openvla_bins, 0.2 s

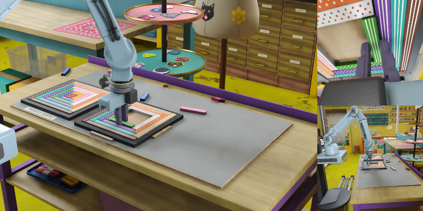R -101 37 1375, 1 91 41, -61 33 -72, 15. Base. Camera 1352, -1 -91 -41

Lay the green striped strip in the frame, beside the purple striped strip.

128 128 129 128 128 128 89 128 128 128
